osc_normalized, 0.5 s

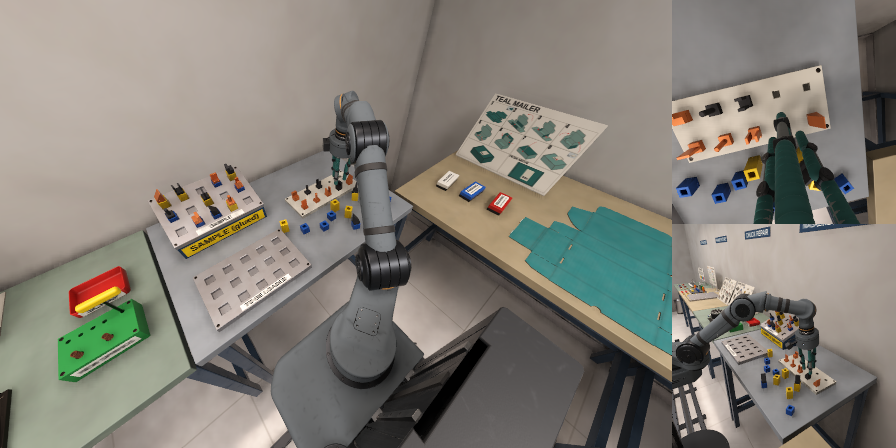R 580 -372 75, 15 -1 -99, 50 -86 8, 37. Base. Camera 0 119 653, 51 -42 -75, -64 -77 0

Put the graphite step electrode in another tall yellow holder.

[0.033, 0.001, -0.227, 0.000, 0.001, 0.014, 0.42, 0.000, 0.000, 0.000]
